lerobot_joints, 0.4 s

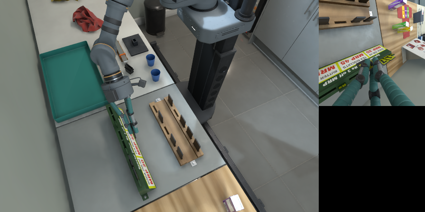R joints 3 -35 55 83 54 44 -62, 581 418 1009, -1 65 -76, -50 65 57, 10. Torso joints 873. Camera 632 765 1722, -22 -48 -85, -91 42 0
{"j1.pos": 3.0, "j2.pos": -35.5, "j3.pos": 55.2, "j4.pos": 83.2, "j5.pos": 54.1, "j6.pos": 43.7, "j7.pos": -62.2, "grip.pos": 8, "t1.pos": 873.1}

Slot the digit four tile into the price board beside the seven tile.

{"j1.pos": -3.8, "j2.pos": -25.6, "j3.pos": 63.8, "j4.pos": 67.0, "j5.pos": 44.3, "j6.pos": 49.6, "j7.pos": -55.7, "grip.pos": 0, "t1.pos": 873.1}
